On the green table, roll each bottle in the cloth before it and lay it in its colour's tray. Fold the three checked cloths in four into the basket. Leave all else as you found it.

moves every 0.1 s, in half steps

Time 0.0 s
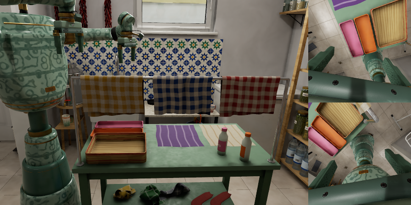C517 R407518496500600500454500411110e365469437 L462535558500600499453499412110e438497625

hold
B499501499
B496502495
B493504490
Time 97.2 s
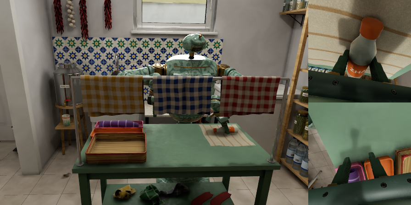C517 R503617564500600500505500400041e441566601 L617643562542591502495500600044e662577580

hold
hold
L500498500500500500510
L500498500500500500514
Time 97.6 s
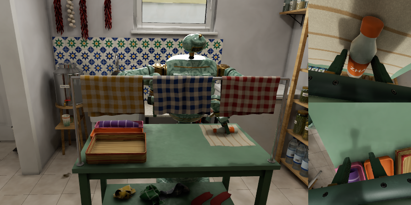C517 R503617564500600500505500400041e441566601 L617643562542591503495500600058e662577580

L500496502
L500498502500500500508
hold
L500498500
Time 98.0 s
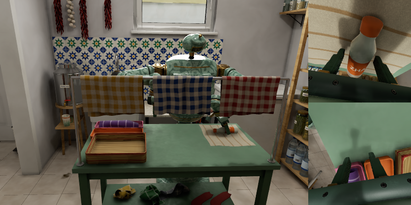C517 R503617564500600500505500400041e441566601 L617643562542591503495500600066e662577580

Le502506502
hold
hold
L500500502
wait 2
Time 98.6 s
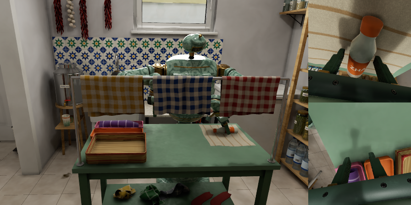C517 R503617564500600500505500400041e441566601 L617643562542591503495500600066e663578580

R518500505 L498480502
R539502509500500500497 L496460500
R551502510 L494448500
R559502513 L492446499
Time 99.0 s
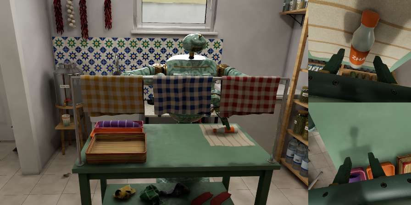C517 R512618566500600500505500400038e444567596 L616634562542591502495500600066e662572579

R565504515 L494452500
R569504515 L496466502500500500495
R573504516 L500484506499500508500
R577504518 L503496510499500516495
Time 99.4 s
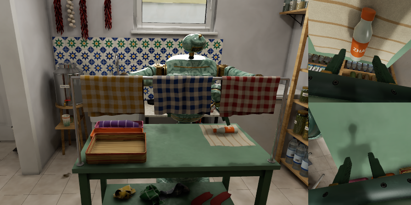C517 R528619569500600500505500400038e455567584 L615628563538592502495500600056e663566578

R579504518 L511502519499500518500e546526528
R579506518 L516504525499500518496
R575506518 L520504534499498518500
R573508518 L521502538501500518495
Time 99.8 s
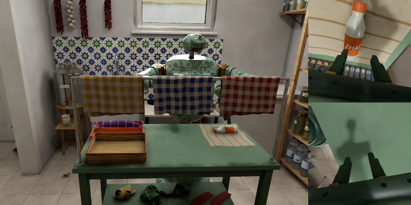C517 R543620573499600500505500400038e470566574 L618629568526596501495500600052e674571586

R573510520 L523504540500500520500
R573512520 L525504540498500520495
R575514522 L523504540499500518500
R577518522 L521504538501500518496
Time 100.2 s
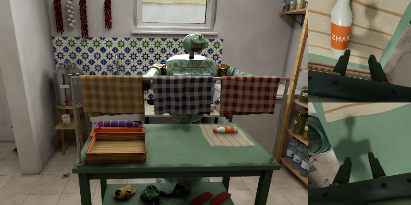C517 R559623577499600500505500400038e487567567 L624630576512599500495500600042e686575598

R577522522e579522486 L518504533501500518500
R575524522498500498500e579526492 L514504527499500518500
R571524521e573522495 L512508523
R567526521e568522501 L510512521
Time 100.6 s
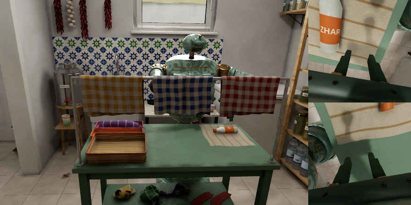C517 R578629582500600500505500400038e505571565 L627632583500600500495500600038e694577610

R559526516e560522505 L509516519502500500500
R551524514e552522508 L509520517
R543524513 L511522517
R539526511 L509524515
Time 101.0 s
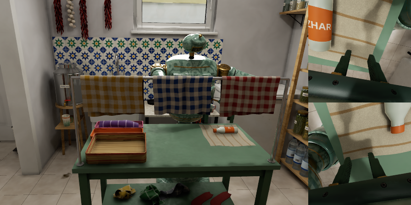C517 R589635585500600500505500400038e518576566 L630636587500600500495500600038e696578614

R535528511 L507524513
R531528508 L507520513
R525522508 L505516510
R517516507 L503512508
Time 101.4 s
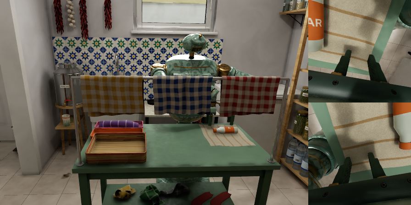C517 R595640587500600500505500400038e525580568 L631640589500600500495500600038e697580617

R508510503 L502506504
hold
hold
hold
R500502502 L500504500
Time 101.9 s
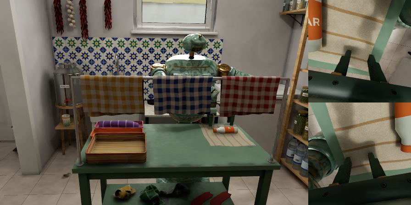C517 R596642587500600500505500400038e526582569 L631641589500600500495500600038e698580618

R500508504 L500510500
R500512504 L500512502
R500512506 L500512502
R500512506 L500514500
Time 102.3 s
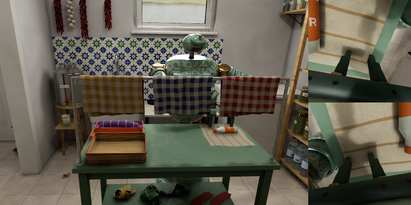C517 R596644588500600500505500400038e526583569 L631644589500600500495500600038e697581618

R500512504 L500514498
R500510504 L498510498
R500508504 L498506500
R498506504500500500497 L500504502
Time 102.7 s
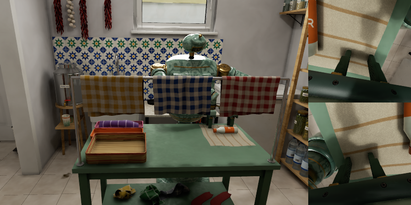C517 R596646589500600500505500400038e526584570 L631646589500600500495500600038e697583618

R498506502500500500490
R498506500500500502505 L500502502500500500497
R498506498500500502509 L500502500500500500496
hold
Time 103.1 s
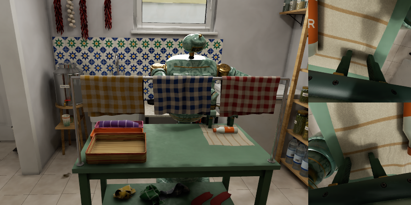C517 R596646589500600500505500400039e526584570 L631647589500600500495500600035e697583618

L500500502502500500503
hold
L500502500500500500500
hold
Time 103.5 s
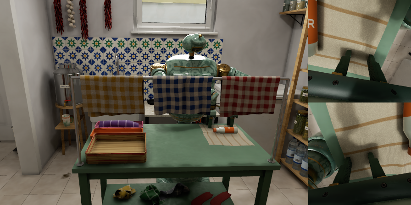C517 R596646589500600500505500400038e526584570 L631646589500600500495500600038e697583618

hold
L500504500
R500506500500500500494 L500506500500500500494
R500506498 L500506498
R498506496500500500495 L500506496
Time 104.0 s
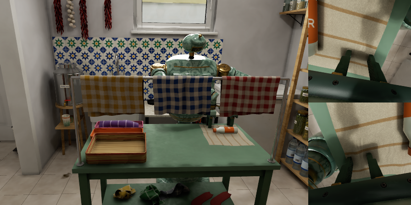C517 R596646589500600500505500400032e526585570 L631647589500600500495500600038e697583618

R498506494 L500506494
R498506494500500500495 L502506494
R499506492 L502506494502500500494
R499506492498500502495 L500506494
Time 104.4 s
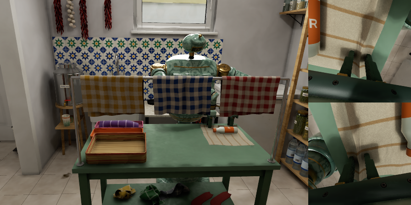C517 R596646588501600501505501400023e526585570 L631647588500600500495500600026e697583618

R499506492 L500506494500500500494
R498506494500500500495 L500506494
R498506494 L502506494500500500494
R499506492500500500496 L502506494
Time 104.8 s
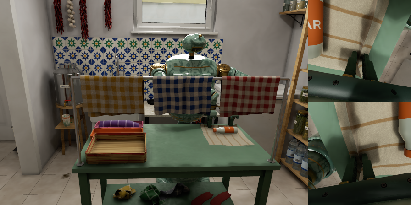C517 R596646587501600500506500400013e525585570 L631647587499600500495500600013e697583617

R499506492 L500506494502498498496
R498506494498500502497 L500506494
R499506492 L502506494500500500497
R501506492500500500497 L502506494
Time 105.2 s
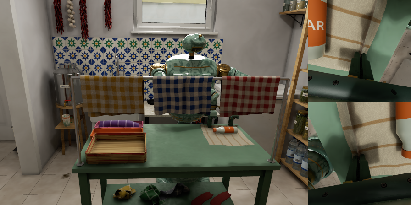C517 R596646586500600500506500400003e526584570 L631646586500600500495500600002e696583617

R501506492 L502506494500500500497
R498506494 L502506494
hold
R498506496 L500506498500500500504
R498506496498500500504
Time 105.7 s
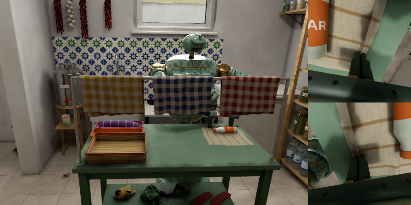C517 R596646585500600500506500400002e525585570 L631646585499600500495500600002e696583617

L502506498
hold
hold
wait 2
R500498494 L500498496
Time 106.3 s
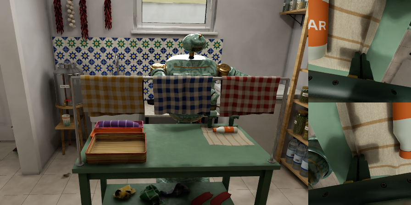C517 R596646585501600500506500400002e525584570 L631646585499600500495500600002e696583617

R501490492 L500488494
R501480492 L501476492
R500474494e500488496 L499470492
R501472492e500488496 L499472492
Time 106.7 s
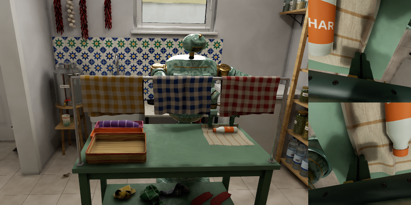C517 R596643584500600500506499400002e525582569 L631643584499600500495500600002e696581615

R501474488 L501474490
R501476486 L501474488
R501476486 L501476486
R501478482 L499478484
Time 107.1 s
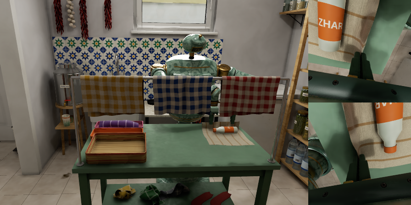C517 R597637581500600499506499400002e525579568 L631637581499600500495500600002e696578614

R500480480 L499478482
R500482478 L502482480
R500484478 L502486480
R502488476 L500488478
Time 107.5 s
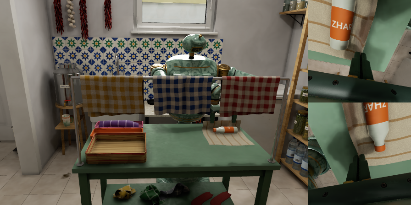C517 R597633576500600500506500400002e524576567 L632633576499600500495500600002e695577611

R502492474500502500500 L500492476
R500494476 L502494476
R500496474 L502494476
R500496474 L502496476
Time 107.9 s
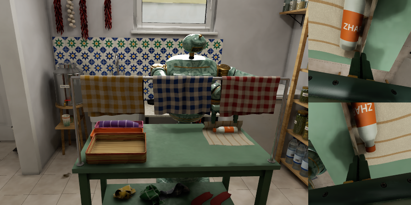C517 R597631570500600500505500400002e524575567 L632631571499600501495499600002e694576609

R500498476 L502498476
R502500476 L500500478
R502500476 L500500478
R500502476 L502502480
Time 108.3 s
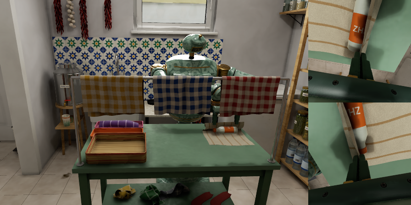C517 R598631564500600500505500400002e524575567 L632631565499600501495499600002e692577606

R500504478 L502502480
R500504480 L500504480
R500504478 L502504480
R502504480 L501504482
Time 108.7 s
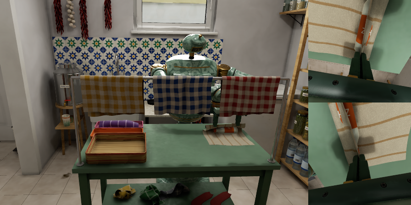C517 R598632560501600500505500400002e525576567 L632632561499600501495499600002e691577604

R501506482 L501504482
R501506482 L501506482
R501508482 L499508484
R499510482 L501510484
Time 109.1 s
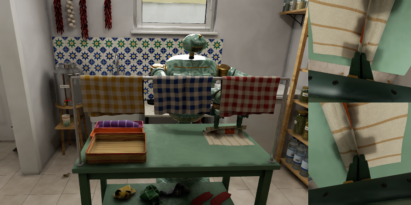C517 R598634555501600500505500400002e526577568 L633633557499600501495499600002e689579602

R499512484 L501512482
R501512486500500502500 L501512484
R501512486 L501512486
R499510488 L501510490
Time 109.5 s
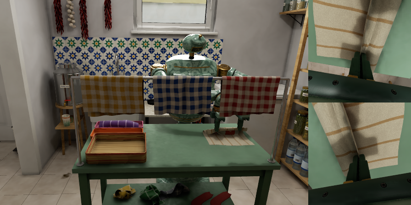C517 R598636551500600500505500400002e528579569 L633636553499600501495499600002e688580601

R499506492 L501508492
R500502496
hold
hold
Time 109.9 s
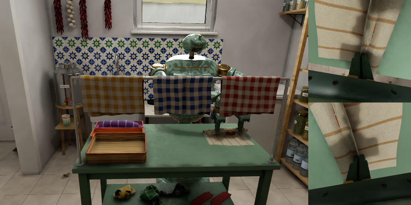C517 R598637550500600500505500400002e528580569 L633637552499600500495500600002e687581600

hold
R498500498500500500510 L498500498500500498510
R498500494500500500514 L500500494500500498514
R501500490 L501500490500500500500
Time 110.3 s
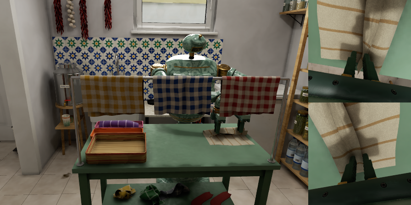C517 R598638549500600500505500400016e528580569 L633637551500600501495499600016e687581600

R501498490500500500508 L501500490500500500508
R500498494 L500498494
R500498496 L498496496
R500492498500500496500 L498490498
